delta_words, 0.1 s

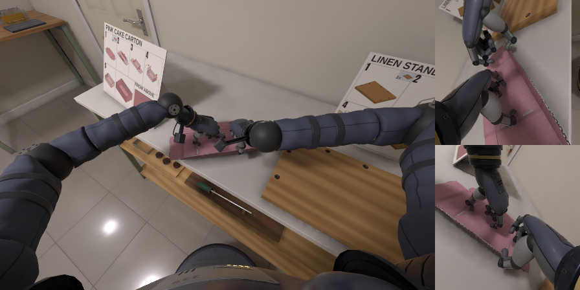R 63 468 371, -3 99 15, -26 -15 95, 24, tips 17 19 107, 16 74 107, 6 43 74, -10 40 66, -22 39 59. L -31 509 401, -1 100 8, -99 1 -15, 41, tips 15 -9 117, 15 -86 118, 6 -44 74, -10 -41 66, -22 -39 60. Base. Head -4 53. Camera 518, 0 79 61, 100 0 0

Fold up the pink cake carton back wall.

R left 2 down 2 away 35 tipnear 3 ccw 8 tipright 1 close 1t500500500i500500500m500500500r500500500l500500500 L down 24 near 1 tipnear 1 close 15t503496501i501499501m500500500r500500500l500500500 B500500500
